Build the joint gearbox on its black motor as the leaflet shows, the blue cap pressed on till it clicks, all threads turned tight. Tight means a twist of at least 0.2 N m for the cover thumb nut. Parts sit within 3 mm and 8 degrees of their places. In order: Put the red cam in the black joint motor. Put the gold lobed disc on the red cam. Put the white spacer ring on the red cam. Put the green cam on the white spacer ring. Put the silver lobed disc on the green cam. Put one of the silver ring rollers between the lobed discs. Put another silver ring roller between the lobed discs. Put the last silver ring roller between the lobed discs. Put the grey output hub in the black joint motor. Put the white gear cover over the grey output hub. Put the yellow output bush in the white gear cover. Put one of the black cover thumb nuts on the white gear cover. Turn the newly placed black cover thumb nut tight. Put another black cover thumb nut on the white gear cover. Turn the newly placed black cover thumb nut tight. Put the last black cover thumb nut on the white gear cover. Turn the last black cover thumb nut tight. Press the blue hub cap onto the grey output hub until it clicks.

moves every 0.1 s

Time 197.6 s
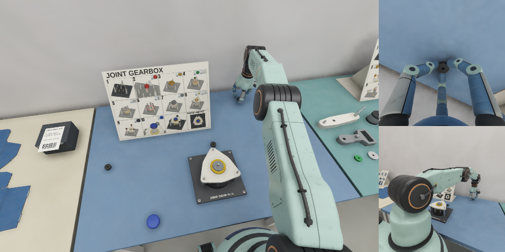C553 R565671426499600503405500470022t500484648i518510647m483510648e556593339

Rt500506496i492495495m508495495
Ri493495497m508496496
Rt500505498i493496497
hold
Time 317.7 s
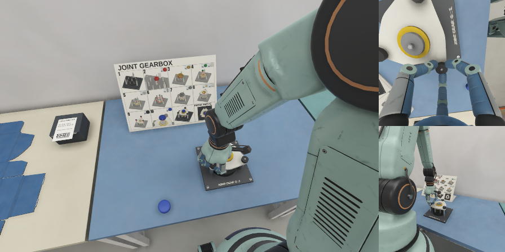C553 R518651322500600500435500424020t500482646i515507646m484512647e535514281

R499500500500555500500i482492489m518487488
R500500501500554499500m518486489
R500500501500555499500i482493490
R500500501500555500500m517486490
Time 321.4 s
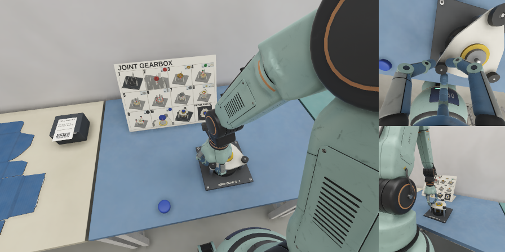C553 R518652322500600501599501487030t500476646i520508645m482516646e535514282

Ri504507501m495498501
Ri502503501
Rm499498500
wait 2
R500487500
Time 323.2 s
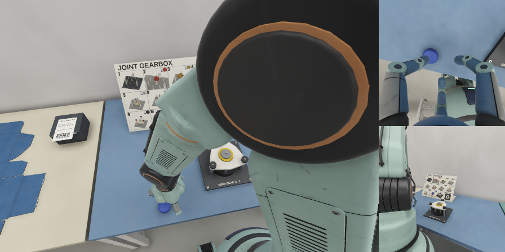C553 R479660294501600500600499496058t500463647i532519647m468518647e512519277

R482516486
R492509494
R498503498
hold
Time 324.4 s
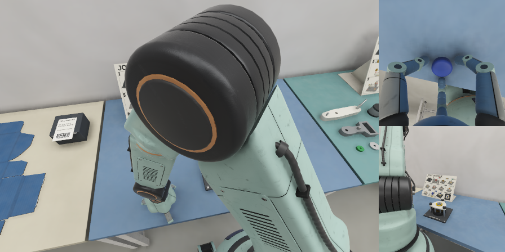C553 R474672292500600500600500497058t500463647i532519646m468518647e500527282

Rt500505500i496498500m505498500
hold
Rt500505500i496497500
Rt500505500i496497500m504497500
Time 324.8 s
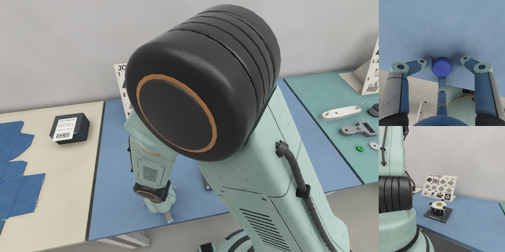C553 R474672292500600500600500497049t500468647i528516646m472516647e500527282

Rt500505500i496498500m504497500
Rt500505500i496498500m504497500
Rt500505500i496498500m504498500
Rt500503500i496498500m501500500
Rt500503499i497498499m504498499
Rt500506497i493496497m508495497
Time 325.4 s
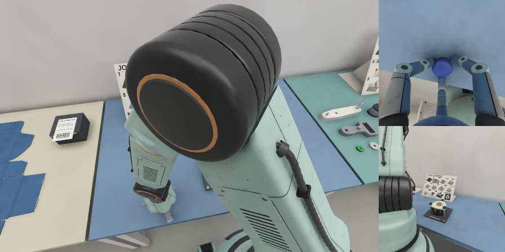C553 R474672292500600500600500497041t500473647i525515647m474515647e500527282

Rt500507497i492495496m509495496
hold
Ri493496497
Rm508495497
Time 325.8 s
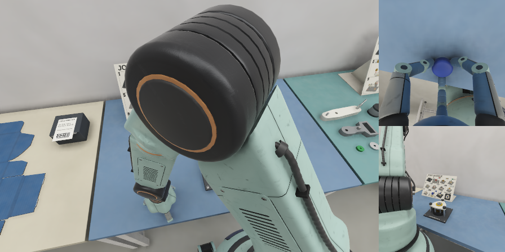C553 R474672292500600500600500497039t500474646i524514646m476514646e500527282

hold
R501499500
R504490502
R508480506499499500500
R520474514500498500500
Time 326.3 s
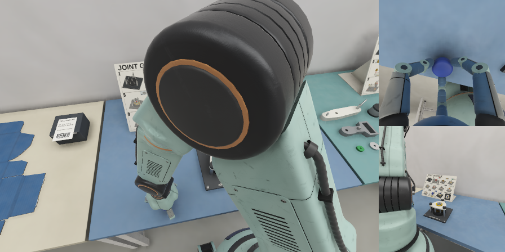C553 R477666294500600500600500498039t500474646i524514646m476514646e504524281

R531473521500497500500
R537472525500496500500
R538471526500496500500
R538471525500497499500
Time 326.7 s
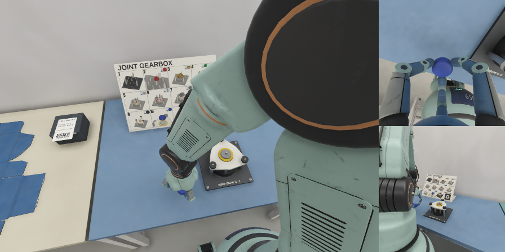C553 R493654304499600500600501503039t500474646i524514646m476514646e522516278

R537472525500497499500
R538476527500497499500
R539480530501497499500
R540486532
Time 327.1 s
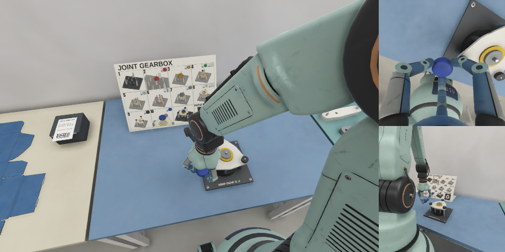C553 R509644316499600500600501508039t500474646i524514646m476514646e535511273

R542492534
R542497535500500499500
R540500534
R531503527
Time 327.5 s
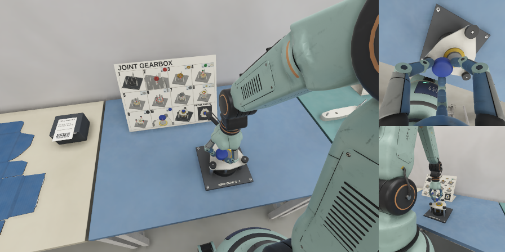C553 R527643330498600500600502508039t500474646i524514646m476514646e540512277

R521505518i492497498
R510505509
R502504503
hold
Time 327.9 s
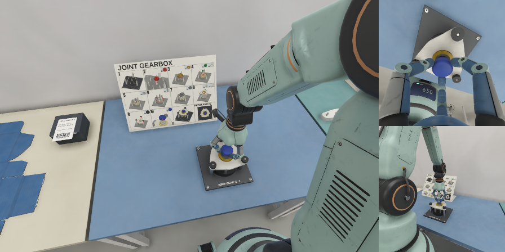C553 R531645333499600500600501508039t500474646i524514646m475514646e541513281

R500501500
hold
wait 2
R501501500500500499500
R501502499
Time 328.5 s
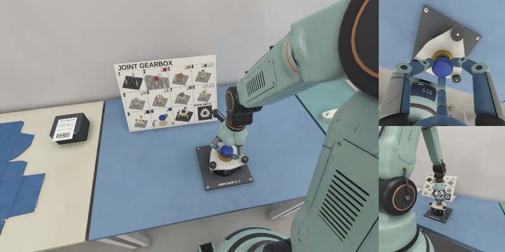C553 R531645333500600500600500508039t500474646i524515646m475514646e540513282

R500504499
R500505500
R500505500
R500505500
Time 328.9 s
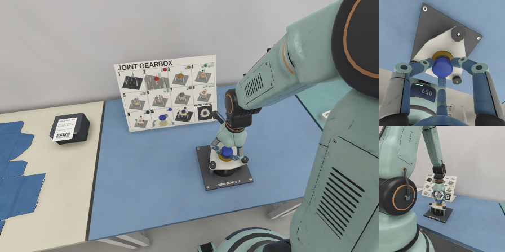C553 R531647333500600500600500508039t500474646i524515646m475514646e540514283

R500505500
R500504500
hold
hold
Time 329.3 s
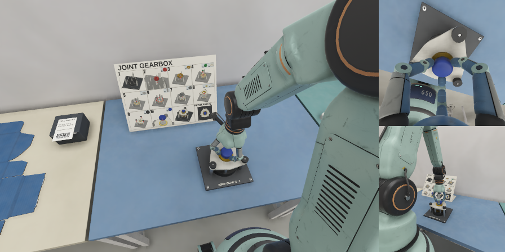C553 R531649333500600500600500508039t500474646i524515646m475514646e540515285

hold
Rt500512495i484491493m516491493
Rt500521490i474485485m526485486
R500501500t500526487i468482480m532482480
R500503500t500525488
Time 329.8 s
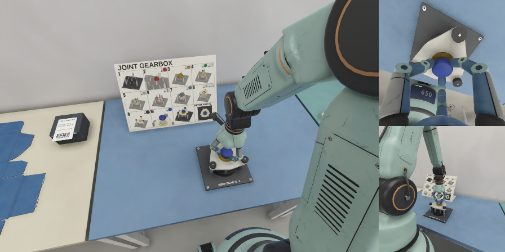C553 R531649333500600500600500508037t500476645i523514645m476514646e540515285

R500504500
R500505500m531481481
R500505500
R500507500
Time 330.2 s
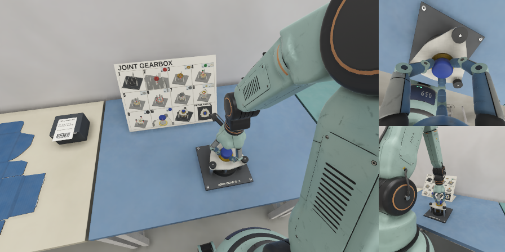C553 R531650333500600500600500508036t500476645i522514645m476513645e540515286

hold
R500500500t500524488i471482482m531482482
hold
hold
hold
